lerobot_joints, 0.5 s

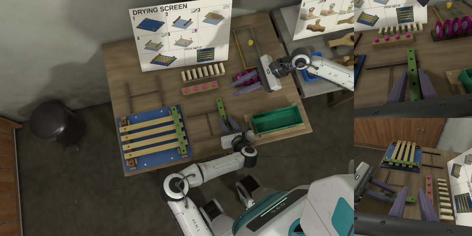R joints 95 61 -94 93 -54 55 -49, 546 -185 975, 25 69 -68, 94 -34 1, 30. L joints 83 1 -108 102 -150 76 98, 481 -120 829, 69 -24 -68, -33 -94 0, 31. Torso joints 313. Base. Camera 366 203 1921, 21 -13 -97, -54 -84 -1
{"right_j1.pos": 95.2, "right_j2.pos": 61.2, "right_j3.pos": -94.5, "right_j4.pos": 93.2, "right_j5.pos": -54.0, "right_j6.pos": 54.7, "right_j7.pos": -49.3, "right_grip.pos": 23, "left_j1.pos": 82.5, "left_j2.pos": 0.6, "left_j3.pos": -108.1, "left_j4.pos": 102.4, "left_j5.pos": -150.4, "left_j6.pos": 75.9, "left_j7.pos": 98.5, "left_grip.pos": 24, "t1.pos": 313.1, "forward.pos": 0.0, "left.pos": 0.0, "turn_left.pos": 0.0}

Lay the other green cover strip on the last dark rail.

{"right_j1.pos": 95.4, "right_j2.pos": 61.3, "right_j3.pos": -94.4, "right_j4.pos": 93.3, "right_j5.pos": -54.0, "right_j6.pos": 54.9, "right_j7.pos": -49.2, "right_grip.pos": 23, "left_j1.pos": 83.9, "left_j2.pos": 0.7, "left_j3.pos": -107.2, "left_j4.pos": 103.3, "left_j5.pos": -148.9, "left_j6.pos": 76.4, "left_j7.pos": 98.3, "left_grip.pos": 0, "t1.pos": 311.3, "forward.pos": -0.1, "left.pos": 0.0, "turn_left.pos": 0.0}
